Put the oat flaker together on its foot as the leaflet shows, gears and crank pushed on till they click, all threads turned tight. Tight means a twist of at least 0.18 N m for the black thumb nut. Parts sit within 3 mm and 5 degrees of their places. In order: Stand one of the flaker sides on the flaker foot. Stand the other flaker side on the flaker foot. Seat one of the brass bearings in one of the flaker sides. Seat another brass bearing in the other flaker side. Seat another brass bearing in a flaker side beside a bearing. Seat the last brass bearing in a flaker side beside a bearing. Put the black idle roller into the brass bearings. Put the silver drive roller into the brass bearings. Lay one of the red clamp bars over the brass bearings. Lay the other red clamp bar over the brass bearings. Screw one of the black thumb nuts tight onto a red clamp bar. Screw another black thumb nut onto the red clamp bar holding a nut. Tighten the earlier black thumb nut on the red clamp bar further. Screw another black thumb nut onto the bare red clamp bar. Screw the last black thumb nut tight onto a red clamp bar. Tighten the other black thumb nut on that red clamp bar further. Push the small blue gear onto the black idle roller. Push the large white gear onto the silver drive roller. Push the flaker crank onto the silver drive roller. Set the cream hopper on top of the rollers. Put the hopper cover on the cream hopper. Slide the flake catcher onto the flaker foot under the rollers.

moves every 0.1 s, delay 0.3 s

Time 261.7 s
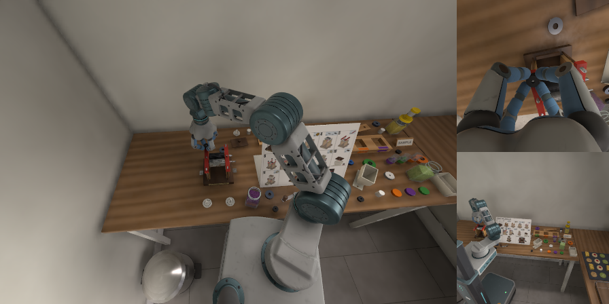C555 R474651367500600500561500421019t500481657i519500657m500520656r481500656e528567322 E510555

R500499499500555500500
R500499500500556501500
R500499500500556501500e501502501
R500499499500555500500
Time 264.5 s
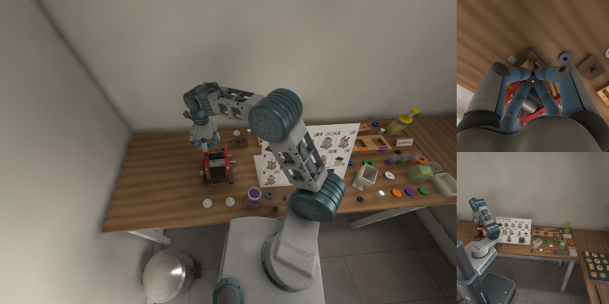C555 R474651367500600500600500500019t500481656i519500657m500519656r481500656e527565323 E510555

R500499499500500500500
hold
R501498499t500504499i493500497m500495498r506500497
Rt500501500i499500500m500501500r499500500
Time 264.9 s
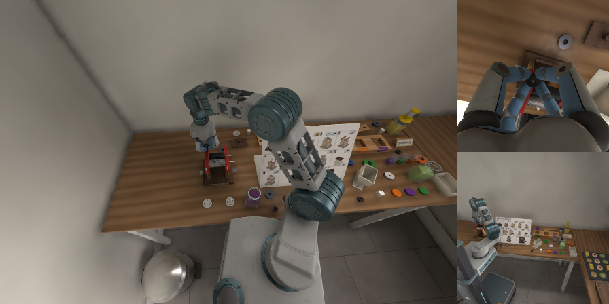C555 R474651367500600500592500461019t500481656i519500657m500519656r481500656e526564323 E510555

Rt500498500i502500500m500502500r498500500
R500498500t500496500i504500500m500504500r496500500
Rt500494499i506500499m500506500r494500500
Rt500494500i506500500m500505501
Rm500504501r496500501
Rt500498501
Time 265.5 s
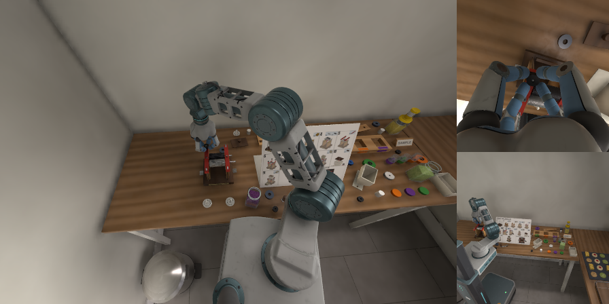C555 R473651367500600500592500462026t500478657i522500657m500522656r478500656e526564323 E510555

Rr498500501
Rm500501500
Rr499500500
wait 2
R500495499
R501490499
R504483499500499500500
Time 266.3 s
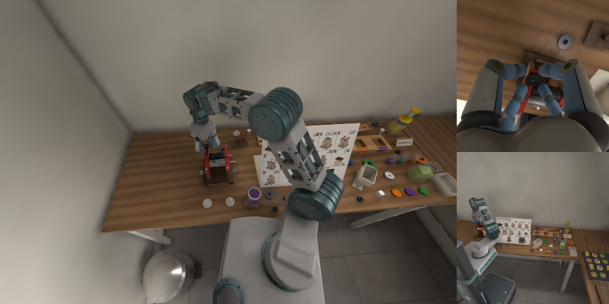C555 R474651367500600500592500462036t500472657i527500657m500527657r472500657e526564323 E510555

R510478498500497500500
R523479494500492500500
R536483489500487500500
R547486487500484500500
